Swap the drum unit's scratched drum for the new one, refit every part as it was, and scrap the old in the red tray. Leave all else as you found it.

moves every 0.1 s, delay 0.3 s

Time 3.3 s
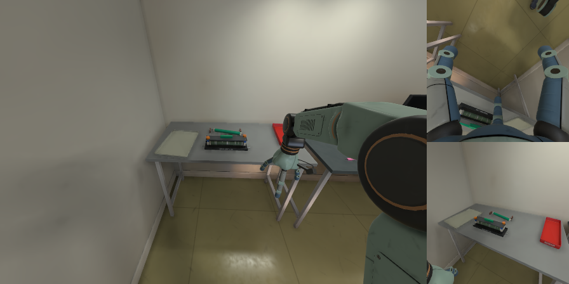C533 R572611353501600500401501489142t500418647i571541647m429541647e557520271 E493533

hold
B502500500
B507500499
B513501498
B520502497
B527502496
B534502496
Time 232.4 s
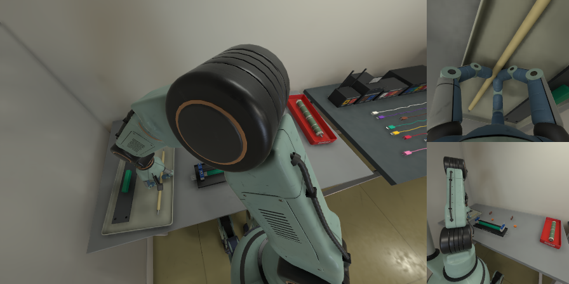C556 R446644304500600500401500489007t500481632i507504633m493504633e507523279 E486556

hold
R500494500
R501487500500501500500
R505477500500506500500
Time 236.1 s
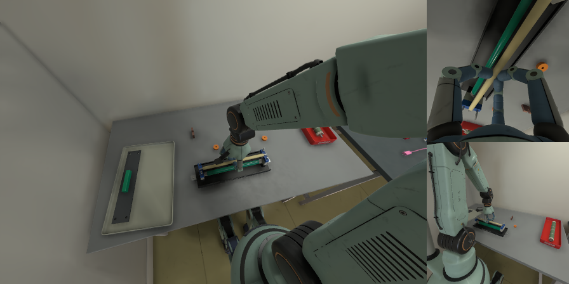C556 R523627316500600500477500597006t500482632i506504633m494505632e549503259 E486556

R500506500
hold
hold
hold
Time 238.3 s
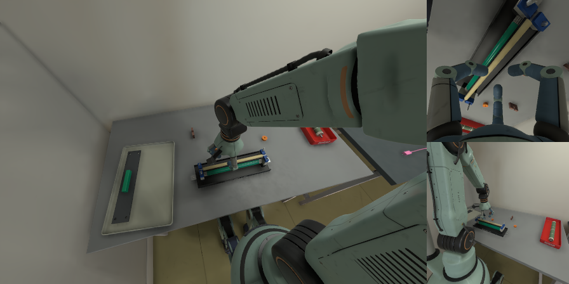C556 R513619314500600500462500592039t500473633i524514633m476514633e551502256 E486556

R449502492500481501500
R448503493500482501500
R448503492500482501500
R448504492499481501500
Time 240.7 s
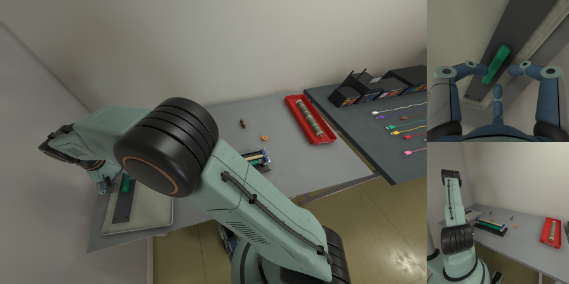C556 R412636300500600500401500488039t500473633i524514633m476514633e488538276 E486556

R500502500
R500500500
hold
Rt500507500i495497500m504497500
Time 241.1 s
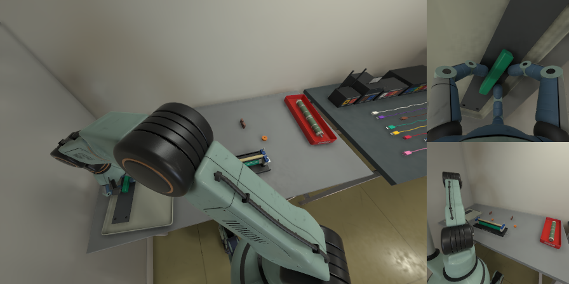C556 R412642300500600500401500488039t500473633i524514633m476514633e487540277 E486556

hold
Rm504497500
Rt500498500i495497500m505498500
Ri495497500m505498500
Ri495497500m505498500
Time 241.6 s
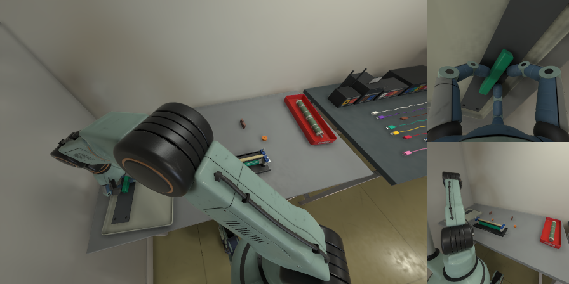C556 R412642300500600500401500488031t500478633i521512633m479512633e487540277 E486556

Ri495497500m504497500
Ri495497500m504497500
Rt500500499i495497499m504497499
Ri495497499m505497499
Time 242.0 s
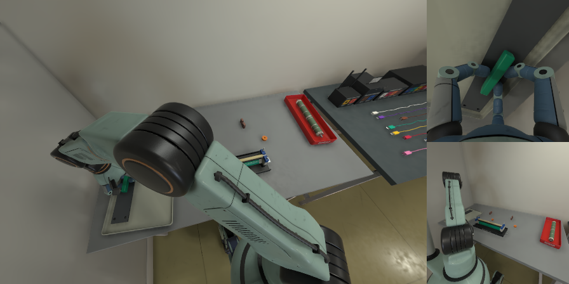C556 R412642300500600500401500488025t500476633i516509633m484510633e487540277 E486556

Ri495497500m505497500
Ri500499500
Rm504498500
Ri501501499m505497500
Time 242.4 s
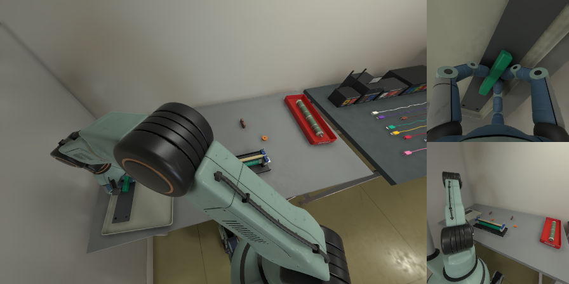C556 R412642300500600500401500488018t500476633i510506633m488507632e487540277 E486556

hold
Rt500505499i496498498m503498498
Rt500511496i490494493m508494492
Rt500515492i485491487m514491485
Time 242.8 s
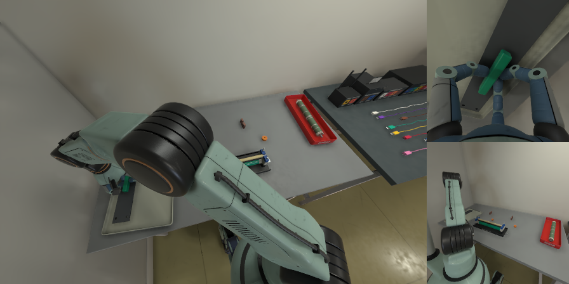C556 R412642300500600500401500488014t500475633i510506633m492505633e487540277 E486556

Rt500515491i485490486m516489483
Rt500516491i484489486
Rm515488485
hold
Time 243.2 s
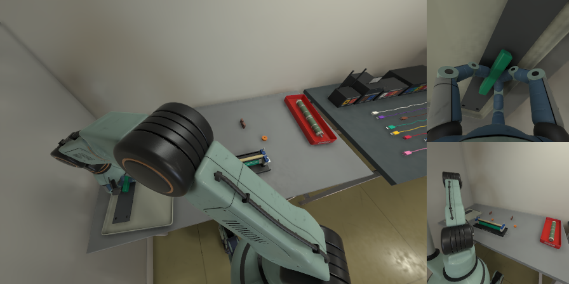C556 R412642300500600500401500488010t500478633i507505631m494505633e487540277 E486556

hold
R500494500
R501486500500501500500
R509477501500506500500m516488484
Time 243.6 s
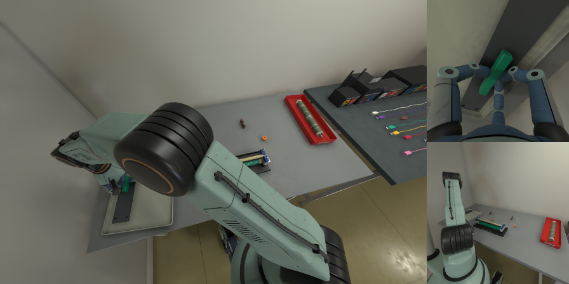C556 R412642300500600500401500488009t500478633i506506632m495505632e487540277 E486556

R519472503500511500500
R532471505500515500500
R542476507500518500500
R548480508500519499500
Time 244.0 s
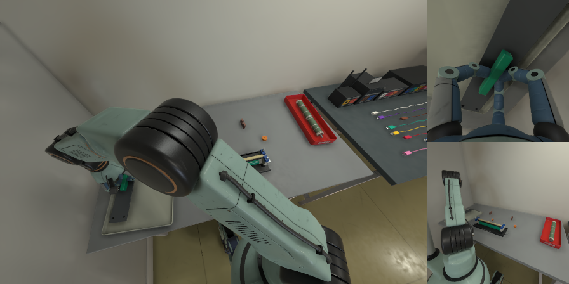C556 R414637300500600500400500492009t500478633i506506632m495505632e489537276 E486556

R550484508499518499500
R551487508499519499500
R551489508500519499500
R551490508500519499500
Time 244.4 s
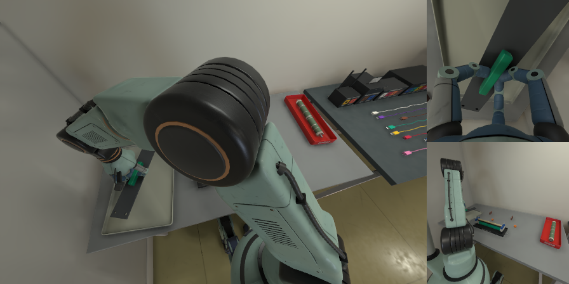C556 R430626303499600500401499517009t500478633i506506632m495506633e504523275 E486556

R551491508500518499500
R551492508500518499500
R551493508500519499500
R551494508500519499500
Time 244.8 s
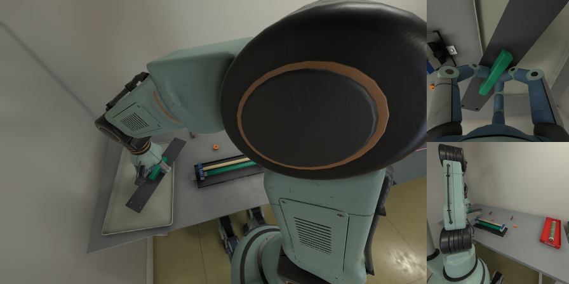C556 R453621306499600500410499544009t500478633i506506632m495506633e521513273 E486556

R551494508500518499500
R552495508500518499500
R552496509500519499500
R551497508500519499500
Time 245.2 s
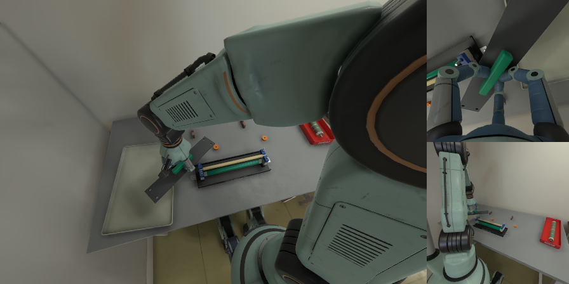C556 R476617309499600500427499568009t500478633i506506632m495506633e537507268 E486556

R552498508500519499500
R553499509500519499500
R550501509500518499500
R539504507500514499500
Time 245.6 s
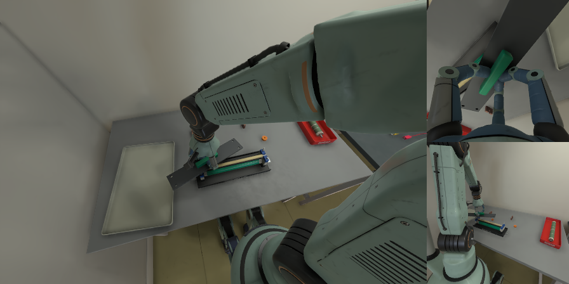C556 R498616312499600500448499586009t500478633i506506632m495506632e548503260 E486556

R528506505500511499500
R514504503
hold
R500500500
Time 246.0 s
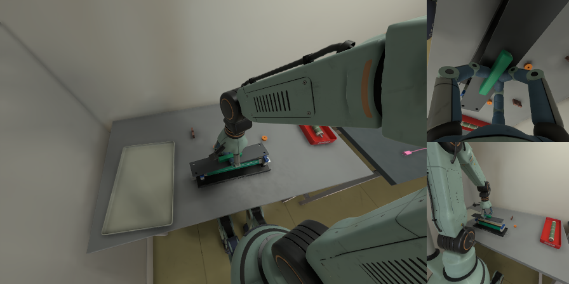C556 R519616315499600500472500596009t500478633i506506632m495506632e552502253 E486556

hold
hold
R500501501500501500500
R500502502
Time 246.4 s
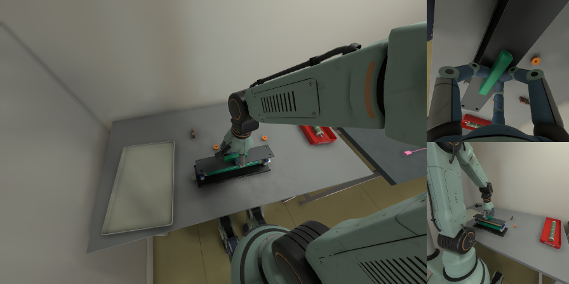C556 R523617316500600500477500597009t500478633i506506632m495506632e552502252 E486556

R500503502
R500505501
R500506500
R500505500
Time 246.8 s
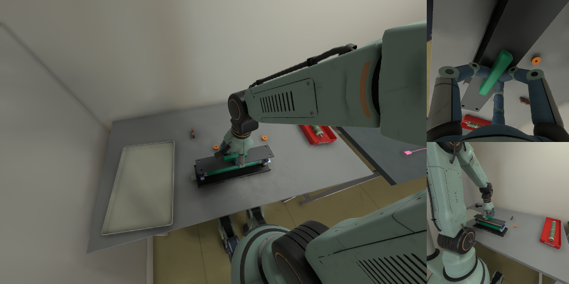C556 R523618316500600500478500597009t500478633i506506632m495506632e552502253 E486556

R500503500
hold
hold
hold
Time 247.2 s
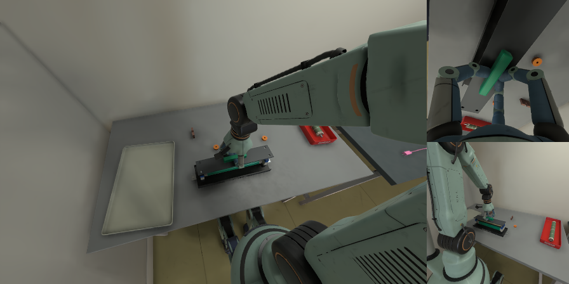C556 R523620316500600500478500597009t500478633i506506632m495506632e551502255 E486556

R500504500
R500508500
R500510500
R500509500
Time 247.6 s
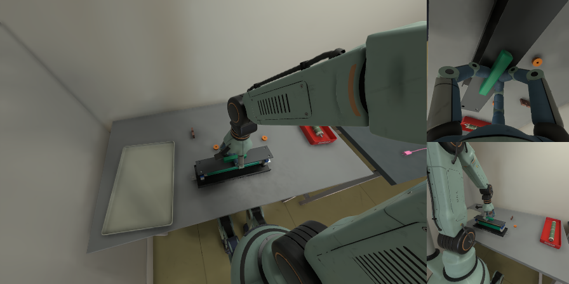C556 R523621316500600500478500597009t500478633i506506632m495506632e551502255 E486556

R500506500
hold
hold
R500500500t500508496i492494493m508494493
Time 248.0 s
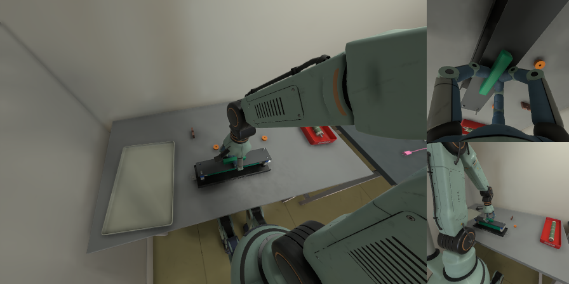C556 R523625316500600500478500597009t500478633i506505632m495505632e550503258 E486556

R500499500t500499500i499500500m501500500
Rt500498500i502501500m498501500
Rt500496500i504502500m497502500
Rt500491500i513507500m487507499
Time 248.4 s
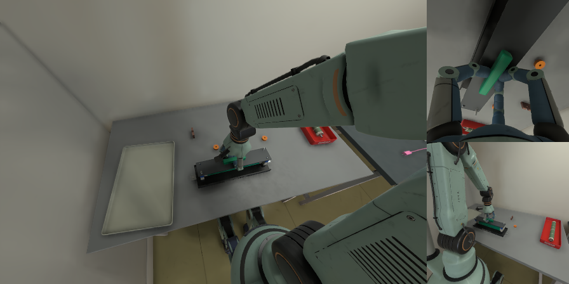C556 R523624316500600500478500597009t500478633i506506632m495506632e550503258 E486556

Rt500488500i515507500m484508499
Rt500495499m486506500
Rt500503499
R500498500i502500500m498500500
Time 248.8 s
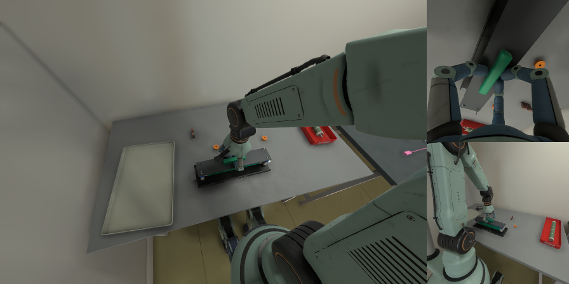C556 R523624316500600500478500597024t500471633i513509632m488509632e550503258 E486556

R500489499m500499500
R501480500500499500500
R507477505500493500500t500504500
R514478512500486500500i498499499m502499499
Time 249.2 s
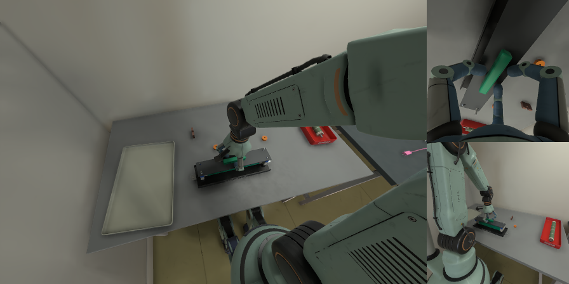C556 R523623316500600500478500597038t500471632i522513632m478513632e550503257 E486556

R524486521500480500500i499500500m501500500
R533495529500476500500t500501499i497498499m503498499
R538503533500474499500t500500501i500500501m499500501
R540509534500473499500t500500501
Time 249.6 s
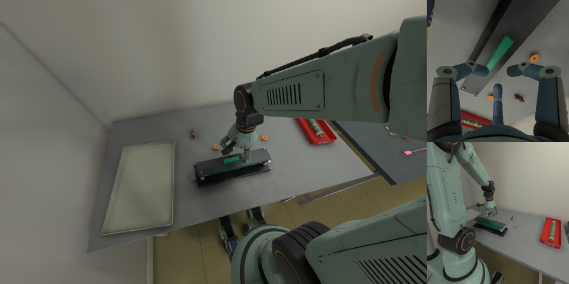C556 R527614320500600500463499593034t500475632i522512632m479512632e552502252 E486556

R539514534501473499500t500500501
R539517533501473499500
R537520532501473499500
R535524530501474499500
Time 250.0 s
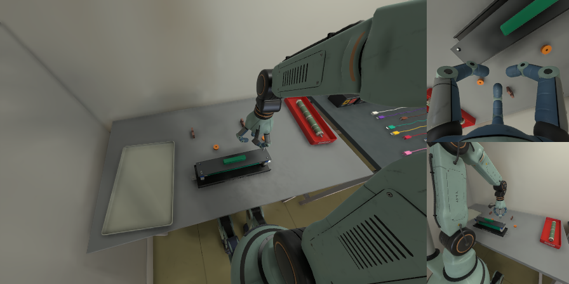C556 R544616334499600499431500572033t500475633i521512633m479512633e549503260 E486556

R533530528501473499500
R528533524501475499500
R518532516501480499500
R509526509501485500500
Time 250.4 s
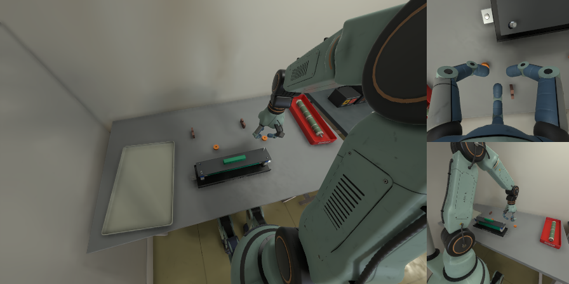C556 R560625347499600499408500539034t500475633i521512633m478512633e551508277 E486556

R503515503501491500500
hold
R499501500500500499500
R500500500
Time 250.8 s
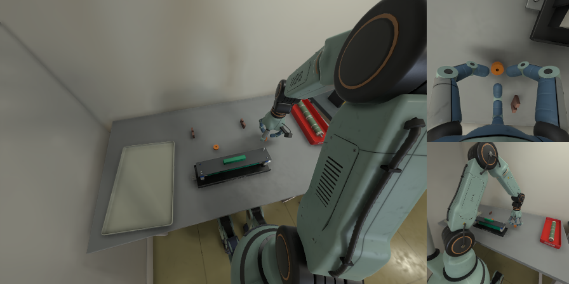C556 R567637353499600500401499512034t500475633i521512633m478512633e555515290 E486556

hold
hold
hold
R500508500
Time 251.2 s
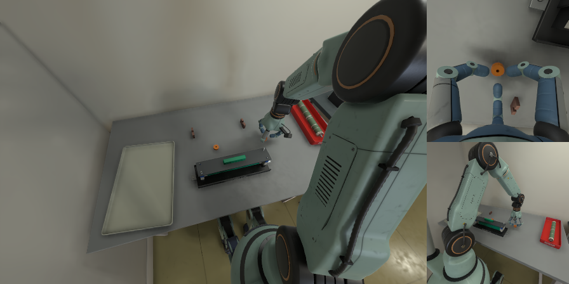C556 R567638353500600500401500511034t500475633i521512633m478512633e555516290 E486556

R500516501
R500516501
R500512500
R500506499
hold
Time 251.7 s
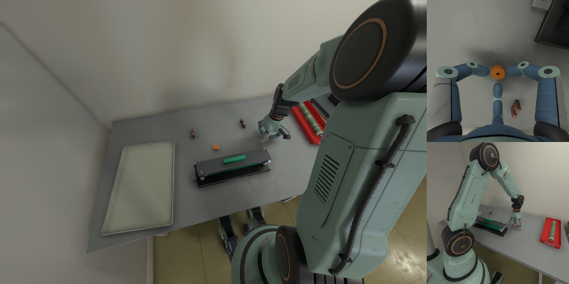C556 R567641353500600500401500511034t500475633i521512633m478512633e555517293 E486556

R500500500
hold
Rt500506500i495498500m505498500
hold
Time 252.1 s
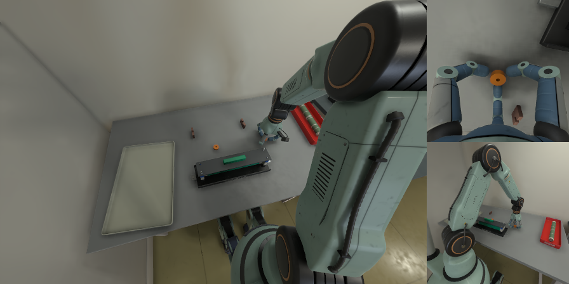C556 R567644353500600500401500511034t500475633i521512633m478512633e555518294 E486556

Ri495497500m505497500
Rt500504500i496497500m505497500
Rt500499499i499499499m502499499
Rt500502498i496497497m504498497
Rt500504496i493496494m507496494
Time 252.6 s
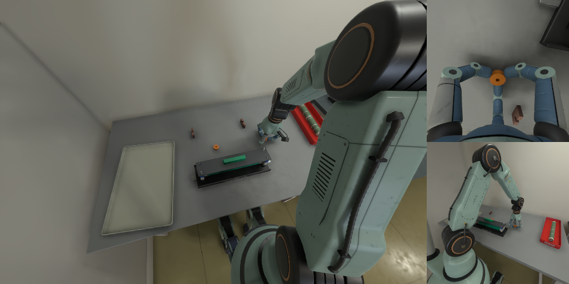C556 R567644353500600500401500511024t500480633i517510633m482510633e555518294 E486556

Ri492496495
Rt500505497
Rm506496497
Ri494497497
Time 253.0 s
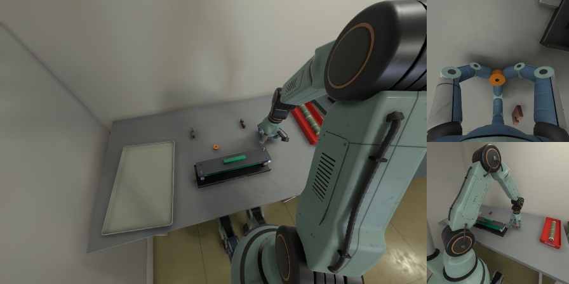C556 R567644353500600500401500511021t500481632i516509632m484509632e555518294 E486556

hold
hold
R500495500500498500500
R499489499500494500500
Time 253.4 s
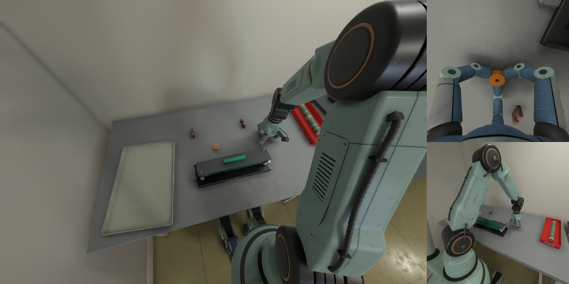C556 R567644353500600500401500511021t500481632i515509632m484509632e555518294 E486556

R498480495500485500500
R496473490500476500500
R492468482500468500500
R489467475500463500500
